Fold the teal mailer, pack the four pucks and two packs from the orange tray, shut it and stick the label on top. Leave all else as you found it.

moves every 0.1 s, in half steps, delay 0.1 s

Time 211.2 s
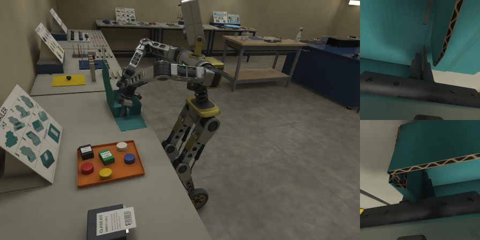C530 R405673610459590482544502410019e444594683 L424675552472595489538500408003e485586516

R495496497
R495496497
R494500499500502504500
hold
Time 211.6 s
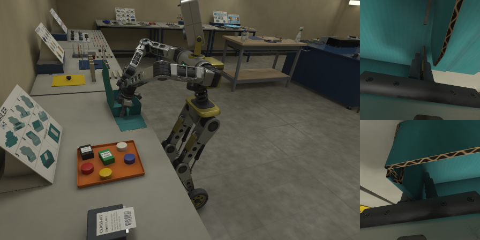C530 R405672610457589482544503410019e444594683 L424675552473596489538500408003e485586516

hold
hold
R497504501502500501490
hold
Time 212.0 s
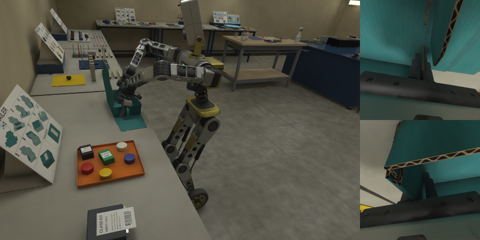C530 R404672611456588483543504410011e444594683 L424675552473596489538500408003e485586516

R499504497500500500497
hold
R496506498
R496516498
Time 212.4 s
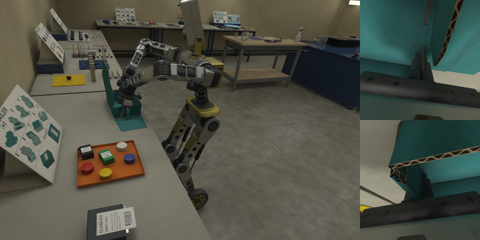C530 R404672611457588482543502410009e445594684 L424675552473596489538500408003e485586516

R496526498
R496534498
R498542499
R498548499
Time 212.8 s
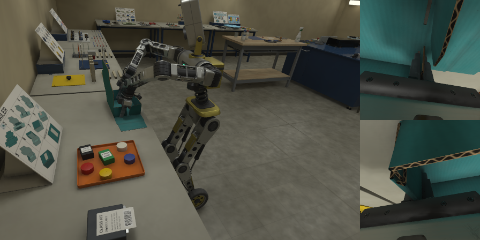C530 R404672610456588481543502410010e445595684 L424675551473596489538500408003e485586516

R498552499504500500504
R498552499
hold
R496546500
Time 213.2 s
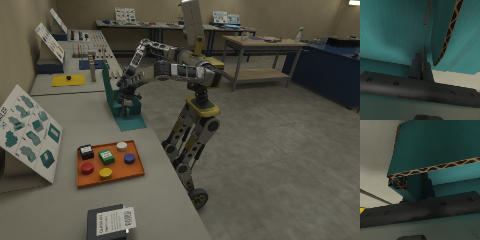C530 R405674610458589481544502410014e444595683 L424675551472595489538500408003e485586516

hold
hold
hold
R494528499
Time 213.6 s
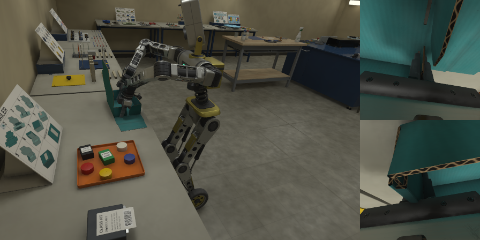C530 R405674610459589482544502410014e444595683 L424675551472595489538500408003e485586516

R494514499502502505506e496498494
R494502499e498496495
R493494496
R495494497
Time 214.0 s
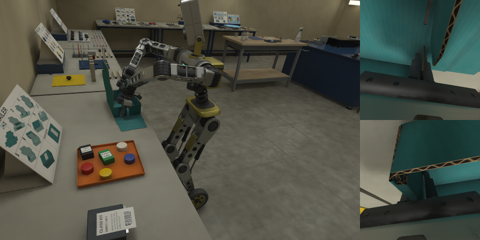C530 R405673610458589482544503410020e444594683 L424675551472595489538500408003e485586516

hold
hold
hold
hold
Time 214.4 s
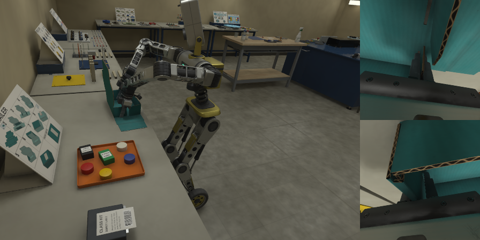C530 R404672610457588483543504410020e444594683 L424675551472595489538500408003e485586516

R496502498500500500489
hold
hold
hold
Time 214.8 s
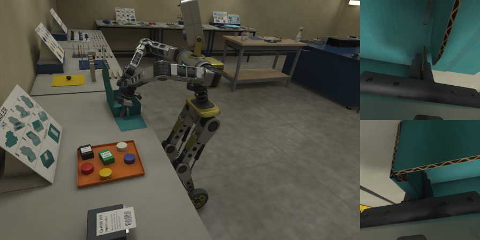C530 R404672610457588482543503410010e445594684 L424675551472595489538500408003e485586516

R498506499502500501497
R498516499
R498524499504500502500
R498532499
R498540499
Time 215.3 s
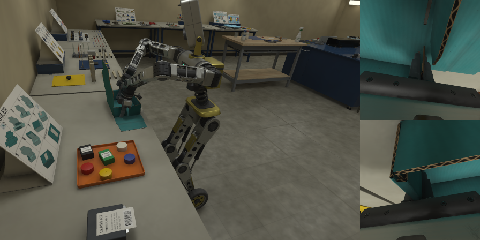C530 R404672610457588481543502410009e445594684 L424675551472595489538500408003e485586516

R498548499
R497552501504500500504
R497554501
R497546501
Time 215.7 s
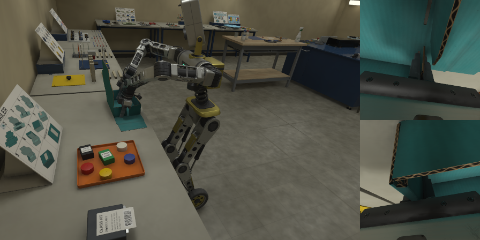C530 R404673610457588481543502410014e444595683 L424675551472595489538500408003e485586516

hold
hold
hold
R494528499502502505500
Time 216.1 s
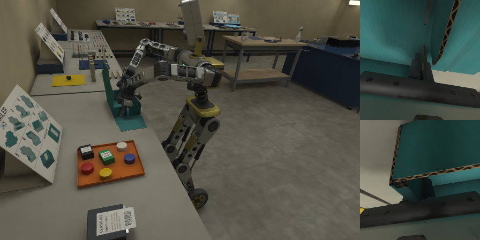C530 R405674610459589482544502410014e444594683 L424675551472595489538500408003e485586516

R494514499502502505505
R492502498
R493494496
R495494497
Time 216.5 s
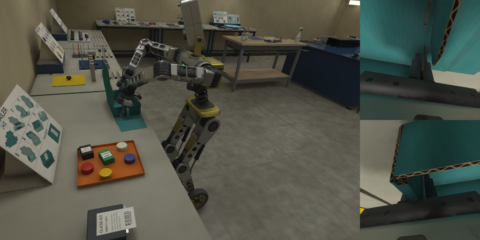C530 R405673610458589482544503410019e444594683 L424675551472595489538500408003e485586516

hold
hold
hold
hold
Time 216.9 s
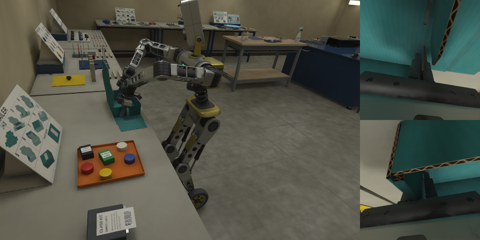C530 R404672610456588483543504410019e445594683 L424675551472595489538500408003e485586516

R496502498500500500490
hold
hold
R498504499
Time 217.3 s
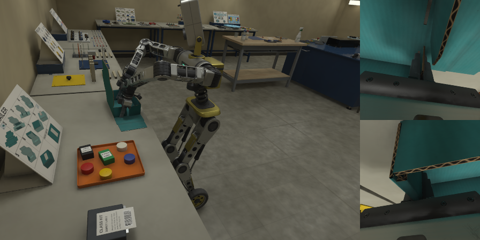C530 R404672610457588482543503410010e445594684 L424675551472595489538500408003e485586516

R498506499502500501497
R498516499
R498524499e493500487
R498532499e492508485
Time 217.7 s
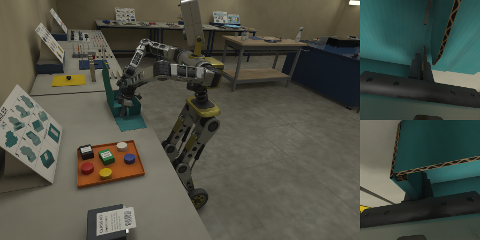C530 R404672610457588481543502410009e445594684 L424675551472595489538500408003e485586516

R497540501e492516485
R497546501
R497552501505500498504
R499552502
